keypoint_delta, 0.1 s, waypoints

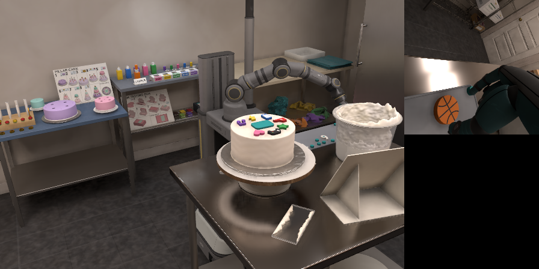R 749 842 1915, -10 98 -16, 85 0 -52, 33, tips 13 8 105, 13 71 105, 6 36 62. Base. Camera 895, -2 42 91, 100 4 0

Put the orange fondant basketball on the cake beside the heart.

R499534502498500503506500497t500499500i500501500m500500500 B500500500
